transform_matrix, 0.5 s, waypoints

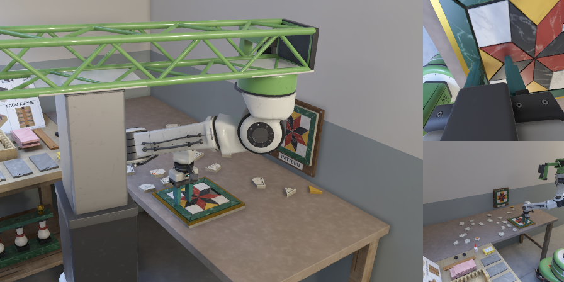R 309 437 36, 0 0 -100, 98 19 0, 38. Base. Camera -268 -901 897, 42 82 -40, 90 -44 5
matrix: -0.185 0.983 -0.001 0.309 0.983 0.185 0.004 0.437 0.005 -0.001 -1.000 0.036; gripper: 0.038
base: 0.000 0.000 0.000

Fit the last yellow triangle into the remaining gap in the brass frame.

matrix: -0.168 0.986 -0.002 0.317 0.986 0.168 0.004 0.435 0.005 -0.001 -1.000 0.055; gripper: 0.039
